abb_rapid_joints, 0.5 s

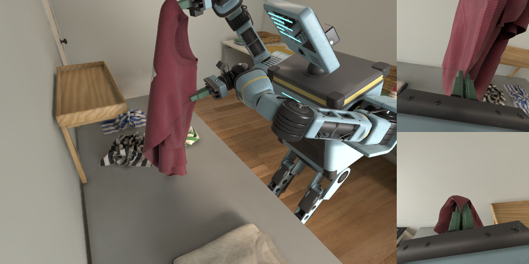R joints -4 145 63 86 87 -47 51, 591 -186 1520, 96 18 -20, 19 -98 0, 3. L joints 122 -8 -83 92 29 -96 87, 533 -154 1222, 95 -10 -30, -11 -99 0, 2. Torso joints 452. Base. Camera 870 584 1611, -36 -75 -56, -90 44 0
T_ROB_R: MoveAbsJ [-4.2,145.3,63.4,86.4,86.9,-47.0,50.7], vmax, fine, tool0;
T_ROB_R: g_MoveTo 2.7;
T_ROB_L: MoveAbsJ [122.2,-8.5,-83.2,91.6,28.5,-96.1,87.1], vmax, fine, tool0;
T_ROB_L: g_MoveTo 2.5;
Set_torso [451.8];
Set_base [0.0,0.0,0.0];

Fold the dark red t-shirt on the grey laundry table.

T_ROB_R: MoveAbsJ [-7.3,138.6,69.3,85.8,102.0,-47.9,29.8], vmax, fine, tool0;
T_ROB_R: g_MoveTo 0.6;
T_ROB_L: MoveAbsJ [121.5,9.9,-76.2,107.6,37.5,-85.4,76.1], vmax, fine, tool0;
T_ROB_L: g_MoveTo 0.0;
Set_base [-0.2,0.1,0.0];
